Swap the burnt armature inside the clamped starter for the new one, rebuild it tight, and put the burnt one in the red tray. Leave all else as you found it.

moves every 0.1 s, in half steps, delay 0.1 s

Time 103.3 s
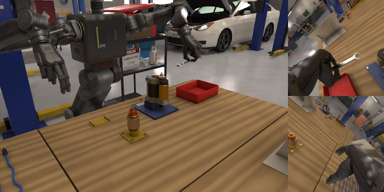C523 R425561419500600500564500423093t515493624i523601625m506601626r490540566l479539560e338535462 L556568518501600500437501577002t518466606i519444607m507455564r490458557l478459552e554507615

L502500500
hold
hold
hold
R502498502 L502500498
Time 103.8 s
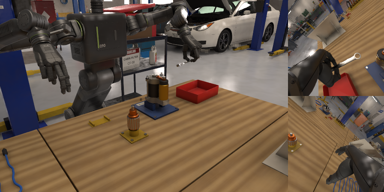C523 R425561419500600500564500423093t515493624i523601625m506601626r490540566l479539560e337535462 L556568518500600500437500578002t518466606i519444607m507455564r490458557l478459552e554507615

hold
hold
hold
B499500500
B492501500
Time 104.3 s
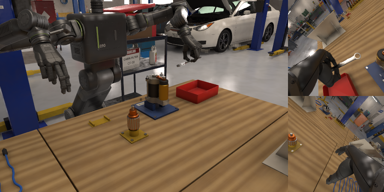C523 R425561419500600500564500423093t515493624i523601625m506601626r490540566l479539560e337535462 L556568518500600500437500578002t518466606i519444607m507455564r490458557l478459552e554507614

B478504500
B464506500
B455507499
B452508499
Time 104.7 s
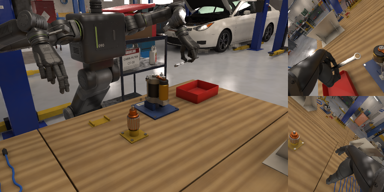C523 R421561425500600500564501424093t515493624i523601625m506601626r490540566l479539560e332535469 L552569523500600501437499578002t518466606i519444607m507455564r490458557l478459552e549507622

B455508500
B465506500
Lt500496497i500502500 B479503500
hold
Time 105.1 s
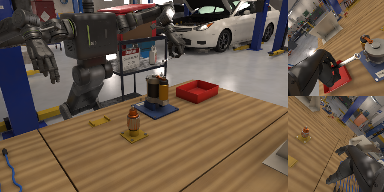C523 R407560443501600499564499423093t515493624i523601625m506601626r490540566l479539560e321535485 L539568542501600500437501578002t518466606i519444607m507455564r490458557l478459552e538507637

hold
hold
hold
L494494509
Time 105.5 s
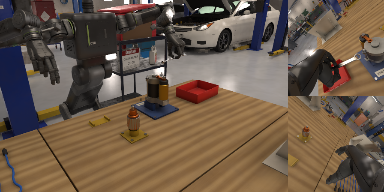C523 R408561442500600500564500423093t515493624i523601625m506601626r490540566l479539560e320534485 L539569540500600501437499578002t517466606i518443608m507455564r490458557l478459552e537507637

hold
hold
hold
hold
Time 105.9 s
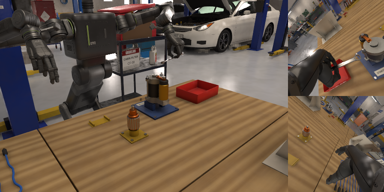C523 R407560443500600500564499423093t515493624i523601625m506601626r490540566l479539560e320535486 L538568542500600500437500578002t517466606i518442608m507455564r490458557l478459552e537507638

L478500482
L451498466
L427498448
L416500440e504474410
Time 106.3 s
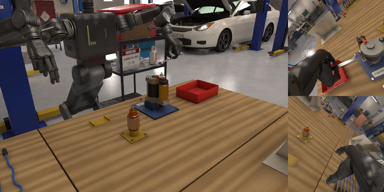C523 R407560443500600500564500423093t515493624i523601625m506601626r490540566l479539560e320535486 L534568538500600500437500578002t517466606i518442608m507455564r490458557l478459552e538506633

L413500438e496468398
L413498438500502500500e488472395
L411498437e483478392
L411498437e477482391
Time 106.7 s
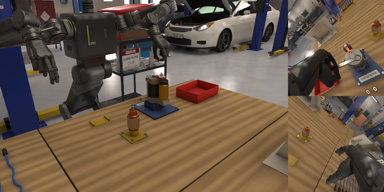C523 R407561443500600500564500423093t515493624i523601625m506601626r490540566l479539560e320535486 L515568525500600500437500578002t517466606i518442608m507455564r490458557l478459552e537500613

L413498438t501497498i501504498e469484392
L413500438e460488394
L413498438e455492400
L412500440e449496403
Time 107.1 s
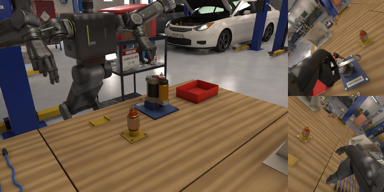C523 R407561443500600500564500423093t515493624i523601625m506601626r490540566l479539560e320534486 L499569513500600500438500578002t518466606i518443608m507455564r490458557l478459552e530497590

L412504440498502502500e444504406
L412512440499502504500e439510409
L416522440e438516415
L420534443499500504500e444544418
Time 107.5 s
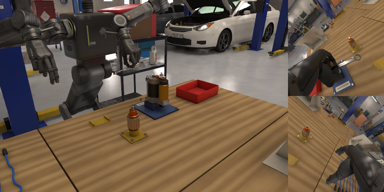C523 R407561443500600500564500423093t515493624i523601625m506601626r490540566l479539560e320534486 L477570499499600500438499579002t518466606i519443608m507455564r490458557l478459552e518497570

L427548450499500506500e461586427
L434558455499500508500e473612439
L445566461501500508500e473626451
L449574466501502508500e468630460
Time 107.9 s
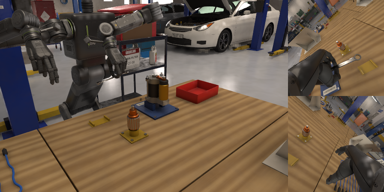C523 R407561443500600500564500423093t515493624i523601625m506601626r490540566l479539560e320534486 L461580488496600501438497579002t518466606i519443608m507455564r490458557l478459552e509512555

L450578468501500508500e462630472
L450578468499500508500e452626480
L452580468499500508500e445622489
L454580468501500508500e440604493
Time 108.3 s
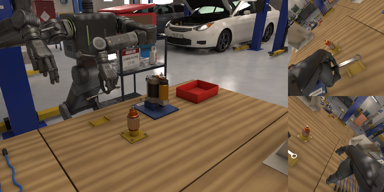C523 R407560443500600500564500423093t515493624i523601625m506601626r490540566l479539560e320534486 L450596480490599502439492579002t518466606i519443608m507455564r490458557l478459552e501539549

L462572474501500508500t500498499e442586497
L471566481e451566502
L483558489497500504500e463554506
L494552497t500496498i500505498e472546508
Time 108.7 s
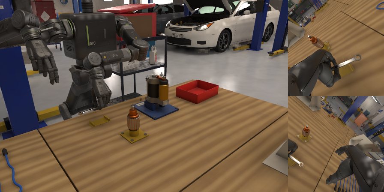C523 R407561443500600500564500423093t515493624i523601625m506601626r490540566l479539560e320534486 L441612474485599504439487578002t518466606i519443608m507455564r490458557l478459552e490558549

L498542500e480534509
L500532500
L502526502t501497499i501503499
L502522502t500498500
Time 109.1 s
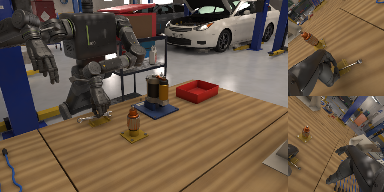C523 R407560443500600500564500423093t515493624i523601625m506601626r490540566l479539560e320534486 L440621474484599503439488578000t518463605i519447606m507455564r490458557l478459552e486565551

L502520502500500500500t500501502i500500502m500501510r500502509l500502508
L502520500t500503502i499493502m500500508r500501506l501502505e487516504
Lt500509503i498487501l500501504e487516504
L500504502500498500500t500511502i498487500m500500502r500500502l500500502
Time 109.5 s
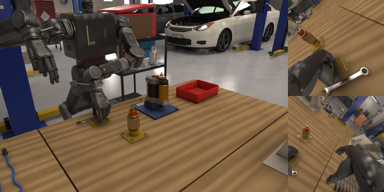C523 R407561443500600500564500423093t515493624i523601625m506601626r490540566l479539560e320534486 L440626474484599503439488578000t518463606i519446608m507456572r490460563l479461557e485568552

Lm500501502
L502498502t499504500i499496500
Lt500501499r500500501
L502494500
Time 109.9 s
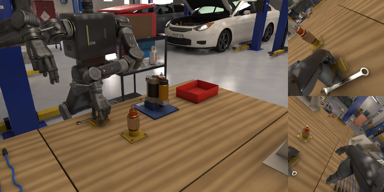C523 R407561443500600500564500423093t515493624i523601625m506601626r490540566l479539560e320534486 L440627474484599503439488578013t518473608i517434608m507457574r490460565l478461559e484569552

L502476502t500500499
L502456502
L502446502
L500450500
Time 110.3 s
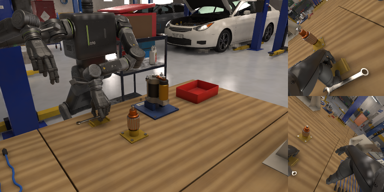C523 R407561443500600500564500423093t515493624i523601625m506601626r490540566l479539560e320534486 L440622474484599503439488578013t518473607i517433608m507457574r490460566l478461559e485568552

L500466500
hold
L502498502
hold
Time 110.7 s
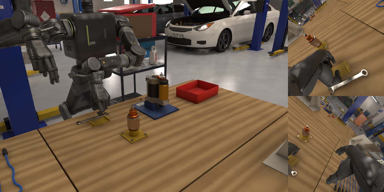C523 R407561443500600500564500423093t515493624i523601625m506601626r490540566l479539560e320534486 L440616474484599503439488578013t517473607i517433608m507457574r490460566l478461559e486565551

hold
hold
L502498502
hold
L502498502
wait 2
Rt500505500i500494500m500495500 L505468507500502500500e511480494
R502496502t500511500i500488500m500490500 L510436514500506498500
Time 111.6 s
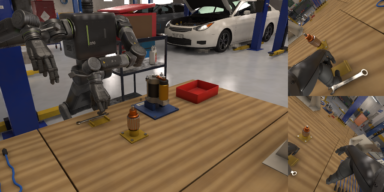C523 R407561443500600500564500423093t515493625i523601625m506601626r490540566l479539560e320534486 L440615474484599503439487578013t517473607i517433608m507457574r490460566l478461559e487565551

Rt500511500i500488500m500489500 L521416534499514496500
Rt500510500i500489500m500489500 L532416554497524491500e573444512
Rt500510500i500488500m500488500 L542412569498532489500e590430522
Rt500511500i500488500m500488500 L548408579498536489500e594412531
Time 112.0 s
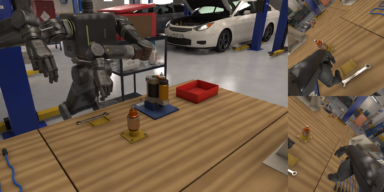C523 R407560443500600500564500423065t515506625i523586625m506587626r490540566l479539560e320534486 L445599482489599503448492585013t517473607i517433608m507457574r490460566l478461559e497557552

Rt500509500i500488500m500488500 L550406583496536489500e592416545
Rt500509500i500488500m500487500 L554410583495538491500e586430558
Rt500509500i500488500m500487500 L562420585497542493500
R502500502t500510500i500495500m500494500 L573430589497548493500e587474603
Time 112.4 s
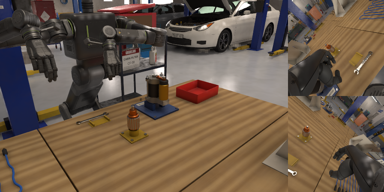C523 R407560443500600500564500423038t515518625i523570626m506571626r490540566l479539560e320534486 L456580498497600501473498596013t517473607i517433608m507457574r490460566l478461559e517541561

R513510510505500505500i500498500m500497500 L584446586499554496500e582490624
R525524520512502512500t501509498i500494499m500494498r500500499l500500499 L596460584498558498500e576494648
R538536530520502517500t500502500i500498500m500497500r500499500l501500500 L605476581500560500500
R549546536525502522500t500505499i500498499m500498499r500499500 L607484580500560500500
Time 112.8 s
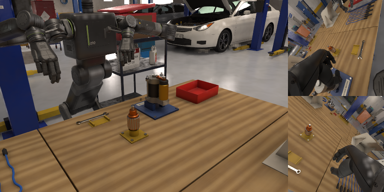C523 R410564446495600506563508423020t516529624i523563625m506563625r490540566l479539559e322532483 L474569516500600500511500599013t517473607i517433608m507457574r490460566l478461559e535538587

R558560544532502527500t501515496i499494498m500494498r500500498l500500498 L609488578500558500500
R563570548536502530500t500502500i500499500m500499500r500501500l499500500 L612488574500556500500
R563582548536502530500t500506498i500497499m500497499r500501499l500500499 L615494569502546502500
R558590544530502525500t499492502i501504501m500504501r500500501l500500501 L618498561502536500500
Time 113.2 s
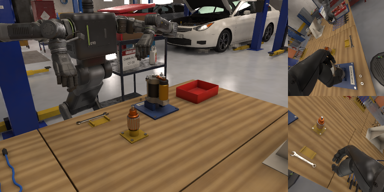C523 R420575454479594526559534427007t516537622i523559624m506560624r490540565l479539558e337523470 L494567530501600499546500589013t517473607i517433608m507457574r490460566l478461559e541538618

R545600537525502520500e589494461 L623504552500522500500
R532606527518502513500e573506471 L625508544
R516606515509502507500 L622512536500496500500
R505604507504500503500 L615512526500490498500
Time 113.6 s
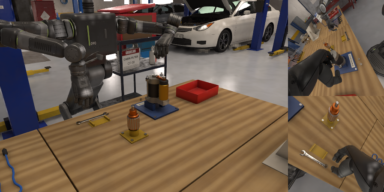C523 R430598463465582545551557435018t515530624i524563625m506563625r490540566l478539559e357521461 L523568541499600499560501580013t517473607i517433608m507457574r490460566l478461559e540539633

R500590502 L598512520502488498500
R500566500 L574508516502490498500
R498536502 L541504509500494498500
R498512502
